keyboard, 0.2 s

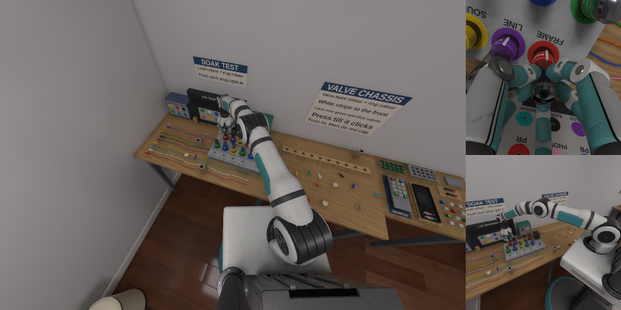R -50 824 740, 0 100 1, -57 0 82, 21, tips 0 -18 146, 18 -5 146, 11 16 147, -11 15 146, -18 -5 146. Base. Camera 951, 0 84 55, 100 0 0

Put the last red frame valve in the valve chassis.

> d1 f9 s1 x15
